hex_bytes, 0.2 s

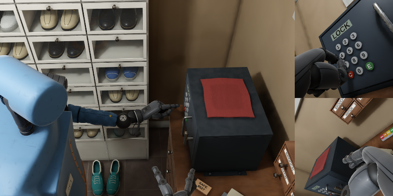R 78 862 507, -4 7 100, 96 27 2, 96, tips 17 -13 122, 29 106 124, 6 107 125, -18 107 121. L 100 1106 961, 82 54 18, -46 82 -32, 0, tips 35 -77 95, 29 -107 123, 6 -40 65, -13 -38 60. Camera 1963, 0 72 69, 100 0 0

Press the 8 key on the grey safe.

80080080080080080000080080080080080080080080080080080080082887286E7C57F7877FFF800800800800800800800800800800800800
